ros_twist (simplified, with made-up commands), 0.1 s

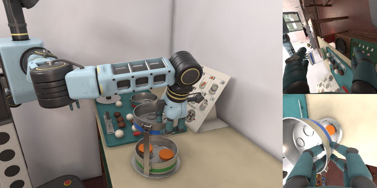R 318 -602 191, 8 31 -95, -29 -90 -32, 0, tips 18 -6 130, 19 6 130, -19 6 131, -19 -6 131. L 218 5 107, -20 -88 -42, 27 36 -89, 112, tips 19 66 131, 19 -66 131, -19 -66 131, -19 66 131. Base. Camera -61 -971 523, 56 74 -38, 79 -61 -1

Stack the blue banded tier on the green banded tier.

right_twist: {linear: {x: 0.004, y: -0.001, z: -0.141}, angular: {x: 0.00, y: 0.00, z: 0.00}}
right_gripper: {position: 0.000}
right_thumb: {thumb_x: 0.000, thumb_y: 0.000, thumb_z: 0.000}
right_index: {index_x: 0.000, index_y: 0.000, index_z: 0.000}
right_middle: {middle_x: 0.000, middle_y: 0.000, middle_z: 0.000}
right_ring: {ring_x: 0.000, ring_y: 0.000, ring_z: 0.000}
left_twist: {linear: {x: 0.000, y: 0.000, z: 0.000}, angular: {x: 0.00, y: 0.00, z: 0.00}}
left_gripper: {position: 0.112}
left_thumb: {thumb_x: 0.000, thumb_y: 0.000, thumb_z: 0.000}
left_index: {index_x: 0.000, index_y: 0.000, index_z: 0.000}
left_middle: {middle_x: 0.000, middle_y: 0.000, middle_z: 0.000}
left_ring: {ring_x: 0.000, ring_y: 0.000, ring_z: 0.000}
cmd_vel: {linear: {x: 0.000, y: 0.000}, angular: {z: 0.00}}
